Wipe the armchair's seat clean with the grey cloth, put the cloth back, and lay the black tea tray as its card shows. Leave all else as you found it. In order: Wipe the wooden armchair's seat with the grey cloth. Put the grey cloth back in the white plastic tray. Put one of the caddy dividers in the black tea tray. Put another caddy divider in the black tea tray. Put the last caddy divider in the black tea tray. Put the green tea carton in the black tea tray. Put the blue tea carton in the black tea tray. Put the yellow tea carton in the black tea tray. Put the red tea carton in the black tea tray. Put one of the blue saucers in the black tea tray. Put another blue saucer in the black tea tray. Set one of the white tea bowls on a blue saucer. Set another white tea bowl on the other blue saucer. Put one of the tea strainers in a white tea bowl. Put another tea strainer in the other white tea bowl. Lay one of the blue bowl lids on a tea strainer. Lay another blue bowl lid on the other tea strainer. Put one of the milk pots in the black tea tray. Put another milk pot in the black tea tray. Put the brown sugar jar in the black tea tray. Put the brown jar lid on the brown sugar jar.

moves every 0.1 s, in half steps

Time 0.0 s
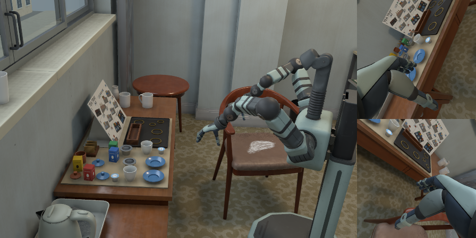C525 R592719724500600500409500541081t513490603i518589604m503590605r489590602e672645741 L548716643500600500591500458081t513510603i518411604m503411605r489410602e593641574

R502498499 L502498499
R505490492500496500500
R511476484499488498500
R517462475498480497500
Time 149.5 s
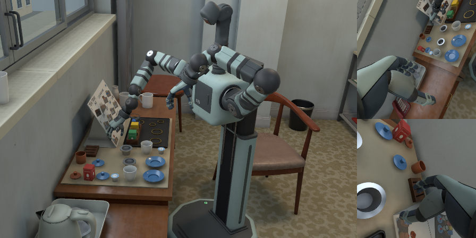C525 R424741696494599510417500445057t512504604i520574605m506574605r492534556e472645752 L510646587516598493591482463070t513502605i517419605m503419605r489419602e581604547

R469500413505464504500
R470500410505464504500
R470500410503464505500
R468500412503464505500
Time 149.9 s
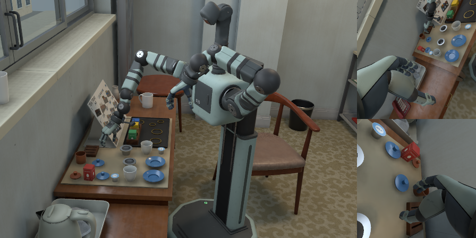C525 R417741675487599511436500423057t512504604i520574605m506574605r492534556e459640734 L510646587516598494591482463070t513502605i517419605m503419605r489419602e581604547

R467500410504462507500
R466500405504462507500
R464500402504464507500
R464500402503466505500
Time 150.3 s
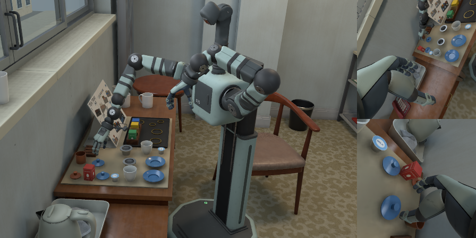C525 R409742654481598510459501409057t512504604i520574605m506574605r492534556e452640715 L510646587516598494591482463070t513502605i517419605m503419605r489419602e581604547

R464500402502468506500
R464500405502470506500e490528421
R465500411502474506500
R473498427500482504500
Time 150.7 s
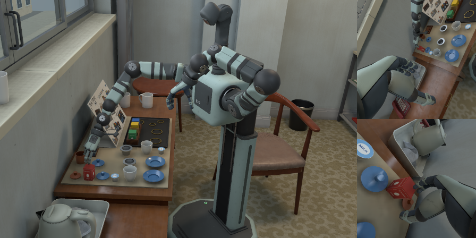C525 R402742635476597506478501402057t512504604i520574605m506574605r492534556e450646698 L510647587516598494591482463070t513502605i517419605m503419605r489419602e581605547

R482496445499488503500
R492498472
R497498492
R499498503498500501500
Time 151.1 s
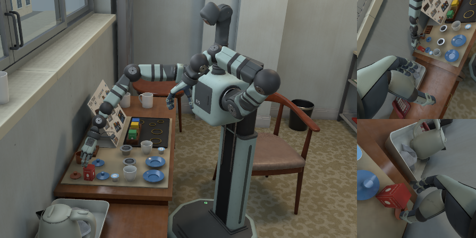C525 R400742629475597505482501402057t512504604i520574605m506574605r492534556e450648692 L510646587516598494591482463070t513502605i517419605m503419605r489419602e581605547

hold
hold
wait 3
R500500504
hold
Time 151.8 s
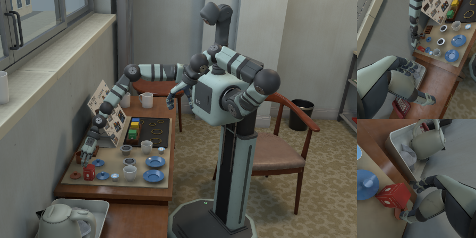C525 R400742630475597505482500402057t512504604i520574605m506574605r492534556e450648692 L510646587516598494591482463070t513502605i517419605m503419605r489419602e581605547

hold
hold
R508506495
R515514486
